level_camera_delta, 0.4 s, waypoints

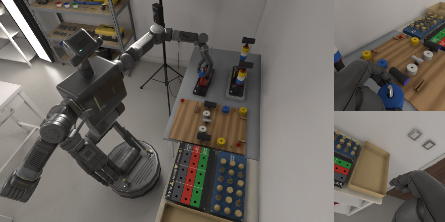R -254 676 276, 0 100 -1, 84 0 -54, 96, tips 15 -12 123, 21 106 124, 4 106 125, -13 107 122, -28 104 102. L 198 921 1032, -37 85 -38, -74 -2 67, 37, tips 16 -19 124, 24 -71 125, 6 -72 125, -10 -43 56, -22 -42 51. Base. Camera 1126, -4 79 61, 100 5 0

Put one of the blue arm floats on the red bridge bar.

R500500500 L500560500499500499485t501474493i498512497m501513496r500500500l500500500 B500500500
